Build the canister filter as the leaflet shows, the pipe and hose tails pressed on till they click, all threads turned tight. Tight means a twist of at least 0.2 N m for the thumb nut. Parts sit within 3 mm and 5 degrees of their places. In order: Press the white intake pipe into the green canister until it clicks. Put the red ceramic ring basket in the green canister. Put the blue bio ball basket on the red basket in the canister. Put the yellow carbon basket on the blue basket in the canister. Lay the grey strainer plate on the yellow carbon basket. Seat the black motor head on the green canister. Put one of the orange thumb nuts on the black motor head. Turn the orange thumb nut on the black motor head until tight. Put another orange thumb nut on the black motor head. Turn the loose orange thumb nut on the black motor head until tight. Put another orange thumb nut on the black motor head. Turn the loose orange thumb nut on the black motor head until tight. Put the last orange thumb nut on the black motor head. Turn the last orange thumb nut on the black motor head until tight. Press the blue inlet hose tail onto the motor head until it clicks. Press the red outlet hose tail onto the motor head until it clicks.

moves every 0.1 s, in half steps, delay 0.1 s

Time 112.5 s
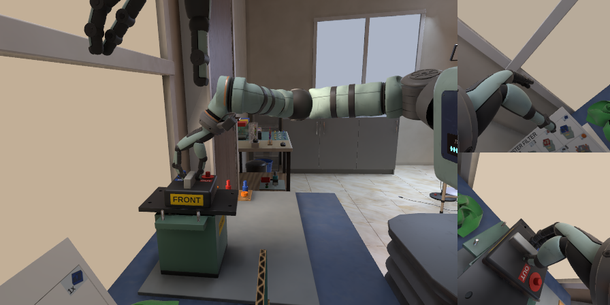C513 R476546401500600500400500507015t513525604i520552606m505553605e550511455 L482492319466594505593534487081t513510603i518411604m503410605e561465251

Rt502517494i498492497m500493496
Rt503527488i498486495m499489494
Rt503525489
Ri498486495m499488495
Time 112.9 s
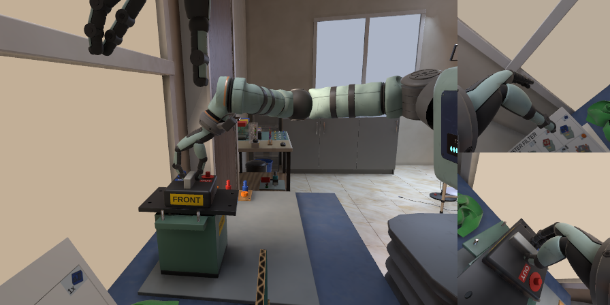C513 R476546401500600500400500507011t513528603i519551605m505552604e550511455 L482492319466594505593534487081t513510603i518411604m503410605e561465251

R503494501
R503490501
R503484501
R503474501t502522491i499488495m500490495
R504464499500500500500t502519492i499489496m500491495
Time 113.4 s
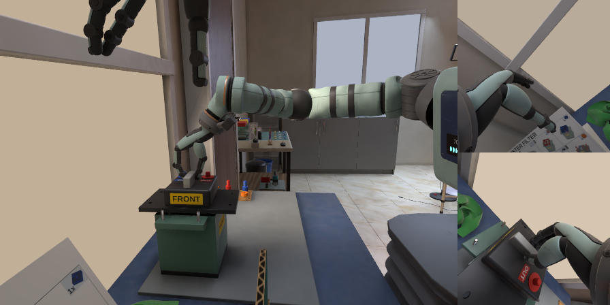C513 R476545402500600500400500507011t513528603i519551605m505551605e550511455 L482492319467594505593534487081t513510603i518411604m503410605e561465251

R504460499t502517494i499490497m500492496
R504458501t501515495i499491497m500493496
R504470501t501513495i499492497
Rt501512496i499493497m500494497
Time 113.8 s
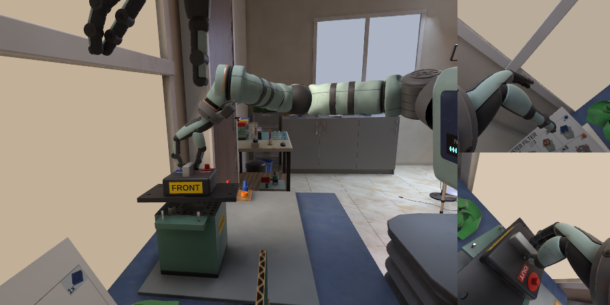C513 R476539401500600500400500507011t513528604i520551605m505551605e549507455 L482492319466594505593534487081t513510603i518411604m503410605e561465251

Ri499494498m500495498
Rt501513496i499493498
R503492501502500499500t502517494i499491497m499493497
R503490501506498500500
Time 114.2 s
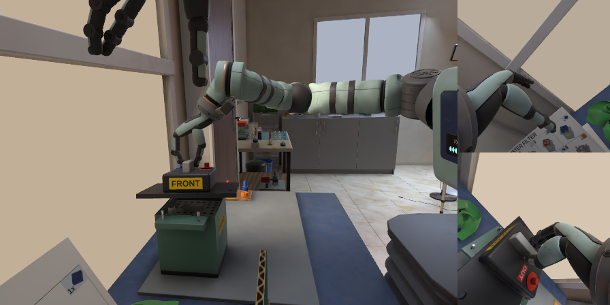C513 R476538401500600500400500507012t513527604i520551605m506552605e549507455 L482492319467594505593534487081t513510603i518411604m503410605e561465251

R502488499510494499500t502517494i498490497m499491496
R501490497513488500500t502516495i498490497
R501490497513480500500
R504490499511472501500t501514495i499491497m500493497
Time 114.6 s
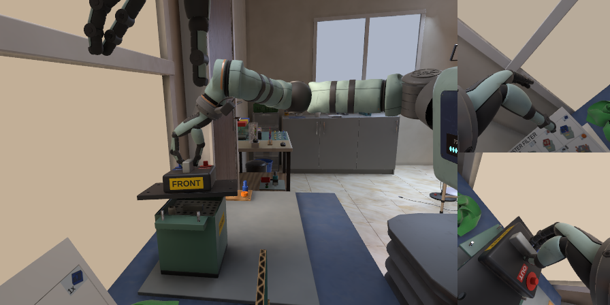C513 R476538402501600507400501503011t513527604i520551605m505551605e549506453 L482492319466594505593534487081t513510603i518411604m503410605e561465251

R506490498511466501500t501512496i499493497m500495498
R506490500507458502500t500510497i499494498m500496499
R507490502503452501500t500508498i499495499m499497499
R510492503500448500500t500507498
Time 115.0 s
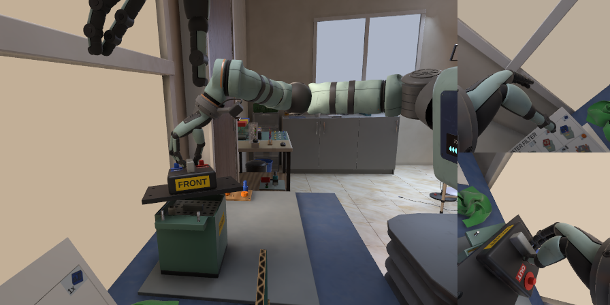C513 R476537401497599514404501472012t513527604i520551605m506551605e550508456 L482492319467594505593534487081t513510603i518411604m503410605e561465251

R510494503500448500500t500506498i499496498
R508502504500448500500t500496501i501503500m500502501
R504504505500446500500
R504500505498448501500
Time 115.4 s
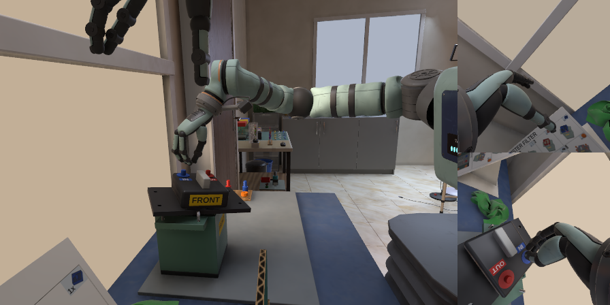C513 R477537402492599513419501441003t513532603i519547604m505549604e551511458 L482492319466594505593534487081t513510603i518411604m503410605e561465251

R506498504500450500500
R506498504500450500500
R505498502500454500500
R505498502500460500500
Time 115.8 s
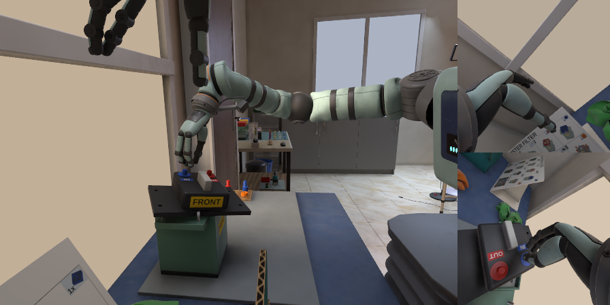C513 R477537402488599508448501415010t513528604i520550605m505551605e551514458 L482492319466594505593534487081t513510603i518411604m503410605e561465251

R505500502500464500500
R503502503500470500500
R503500503500476500500
R503500503500484500500
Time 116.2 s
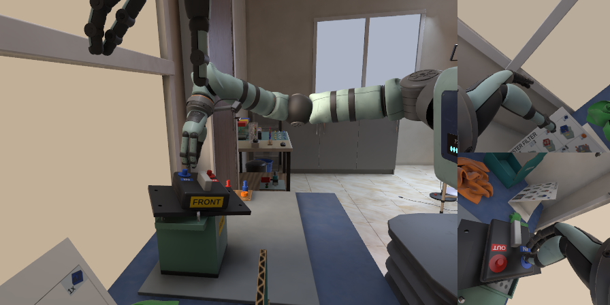C513 R478538403487599504474501404010t513528604i520551605m505551605e550515454 L482492319466594505593534487081t513510603i518411604m503410605e561465251

R503500503500490500500
hold
hold
R507486495499514503500t500496500i500504500m500503500
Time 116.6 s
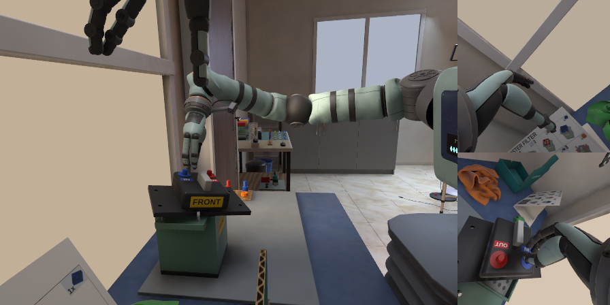C513 R478538403487599503482501402010t513528604i520551605m505551605e549515453 L482492319466594505593534487081t513510603i518411604m503410605e561465251

R510478492495530504500t500491500i500509500m500509500
R514486493493544505500t500489500i500511500m500511500
R518496492491552505500
R518500490489556506500
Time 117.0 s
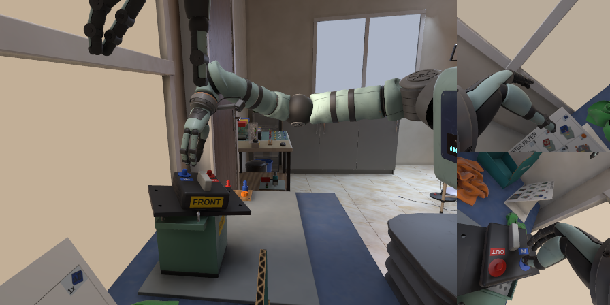C513 R479536402485599503462497407024t513521604i520558605m505558605e552516458 L482492319466594505593534487081t513510603i518411604m503410605e561465251

R517500488489558506500
R517502488489558506500
R517502488489556506500
R517500488489556506500
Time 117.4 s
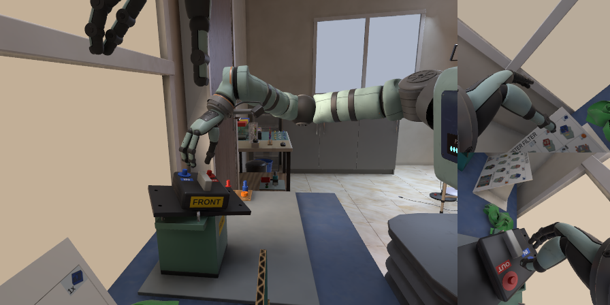C513 R482537399482598503427489432033t513517604i520562605m505562605e556516464 L482492319466594505593534487081t513510603i518411604m503410605e561465251

R517500488489554506500
R510498492492534503500
R506498498496512501500
hold
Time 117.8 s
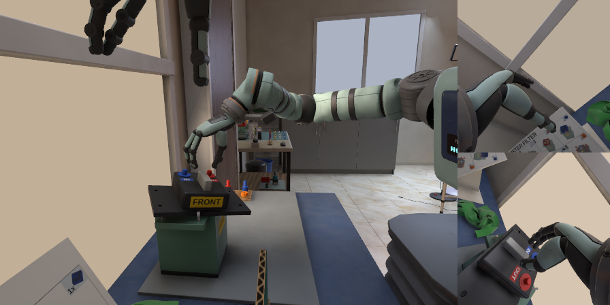C513 R485537397479598504409482463033t513517604i520562605m505562605e556515464 L482492319466594505593534487081t513510603i518411604m503410605e561465251

hold
R501506502
R498516501
R498520501
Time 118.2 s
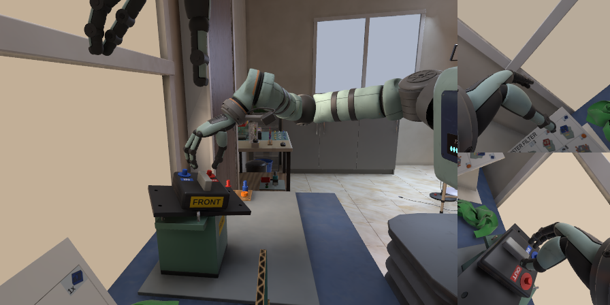C513 R485538397479598503409481464033t513517604i520562605m505562605e556516464 L482492319466594505593534487081t513510603i518411604m503410605e561465251

R498520501
R498520501502500499500
R498518501
R501510502
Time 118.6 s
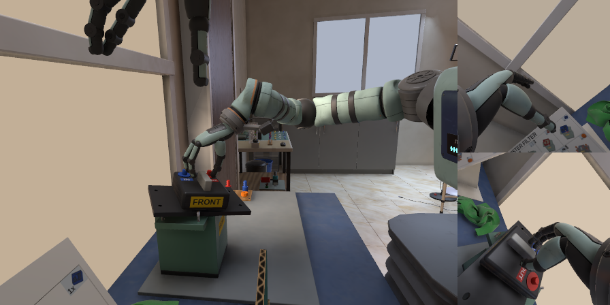C513 R484543397479598504409482464033t513517604i520562605m505562605e556519464 L482492319466594505593534487081t513510603i518411604m503410605e561465251

R503502501
hold
hold
Rt500505500i500496500m500495500
hold
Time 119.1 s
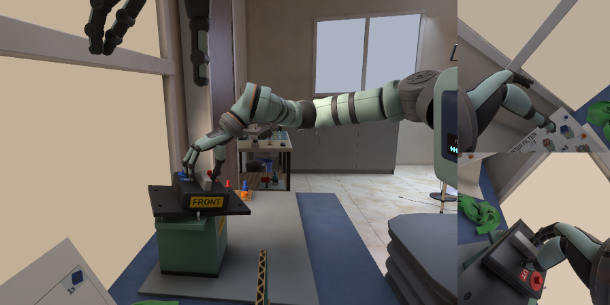C513 R483545397479598504408482464033t513517604i520562605m505562605e556520464 L482492319466594505593534487081t513510603i518411604m503410605e561465251

Rm500495500
Rt500504501i500496501m500495500
Rm500495500
Rt500504500i500496500m500495500
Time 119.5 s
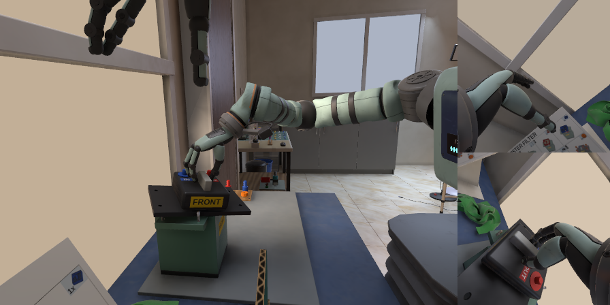C513 R483545397479598504408482464022t513522605i520557605m505556605e556520464 L482492319466594505593534487081t513510603i518411604m503410605e561465251

Rt500505500i500493500m500495500
Rt500506500i500493500m500499500
Rt500505500
Rt500502499m500499499
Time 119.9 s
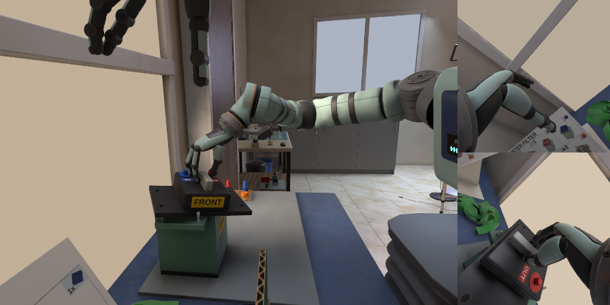C513 R483545397479598504409482464014t513525605i521551606m505552606e556520464 L482492319466594505593534487081t513510603i518411604m503410605e561465251

Rt501512496i498494498m500494498
Rt502521492i497489496m500489496
Rt503528488i497485494m499486494
Rt503526488i497485493m499486493
